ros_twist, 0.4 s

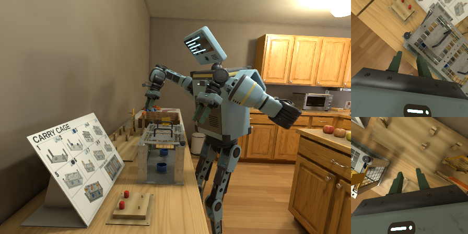R 425 -217 1097, 38 10 -92, 23 -97 -1, 34. L 433 355 1122, 50 -1 -86, 1 -100 1, 40. Base. Camera 932 987 1270, -51 -84 -17, -86 51 5

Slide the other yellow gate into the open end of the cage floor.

right_twist: {linear: {x: 0.029, y: -0.202, z: -0.001}, angular: {x: 0.05, y: -0.03, z: 0.70}}
right_gripper: {position: 0.034}
left_twist: {linear: {x: 0.000, y: 0.000, z: 0.000}, angular: {x: 0.00, y: 0.00, z: 0.00}}
left_gripper: {position: 0.040}
cmd_vel: {linear: {x: 0.000, y: 0.000}, angular: {z: 0.000}}
